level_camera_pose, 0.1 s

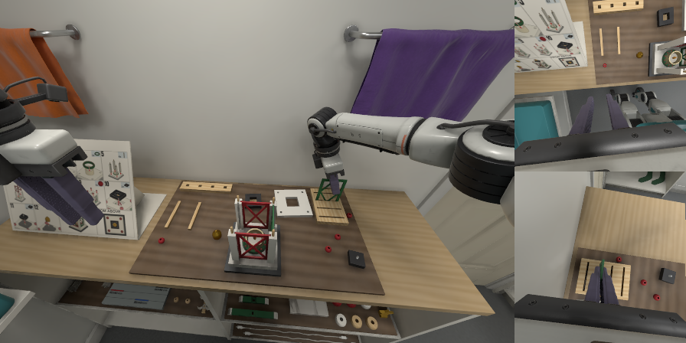R 265 443 432, 37 93 -3, -7 0 -100, 3. L -322 279 203, 0 100 0, 100 0 -2, 31. Base. Head 4 40. Camera 1376, 0 64 77, 100 0 0
R566611358537593497493500400003 L419570301500600500600500498031 B500500500 E500500

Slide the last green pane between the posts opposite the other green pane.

R566606358537593497493500400000
